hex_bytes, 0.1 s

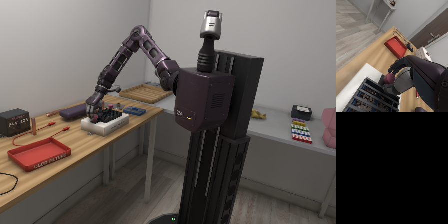R -311 453 1093, 0 100 0, -49 0 -87, 31, tips 13 17 104, 20 61 105, 5 61 106, -9 34 55, -18 33 50. Base. Camera 543, 4 34 94, 99 -11 0

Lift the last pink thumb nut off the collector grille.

800800800800800800B238018108008007F18008008347F4800800800800800800800800800
